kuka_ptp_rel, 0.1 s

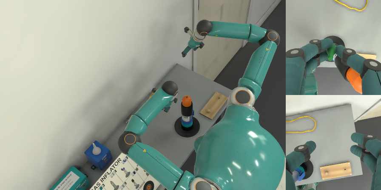R joints 116 121 -82 117 -84 82 -49, 415 -483 323, 37 -12 -92, -31 -95 0, 57, tips 0 -38 145, 12 36 146, -12 36 146. L joints 122 23 -73 97 -92 78 11, 394 -174 255, 21 -26 -94, -6 -97 25, 4, tips 0 11 145, 12 -9 147, -12 -11 146. Torso joints 438. Base. Camera -88 671 1637, 36 -49 -80, -88 -47 -11

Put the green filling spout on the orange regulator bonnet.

R: GRIP(57.5)
L: PTP_REL {A1 2.64, A2 -1.93, A3 1.73, A4 -2.60, A5 2.81, A6 2.28, A7 -4.42}
L: GRIP(0.0)
